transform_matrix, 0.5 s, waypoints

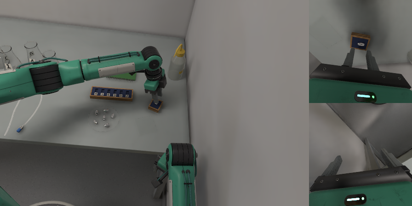R 509 -314 834, 0 0 -100, 0 100 0, 110. L 760 -78 884, 6 -25 -97, 98 22 0, 33. Camera 178 -368 1686, 54 28 -79, 58 -81 11
right matrix: -1.000 0.000 -0.002 0.509 0.000 1.000 0.001 -0.314 0.002 0.001 -1.000 0.834; gripper: 0.110
left matrix: -0.210 0.976 0.056 0.760 0.944 0.217 -0.250 -0.078 -0.256 0.001 -0.967 0.884; gripper: 0.033

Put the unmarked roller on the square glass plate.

right matrix: -1.000 0.000 -0.001 0.509 0.000 1.000 0.000 -0.314 0.001 0.000 -1.000 0.834
left matrix: -0.205 0.978 0.048 0.760 0.944 0.210 -0.253 -0.078 -0.257 -0.007 -0.966 0.852
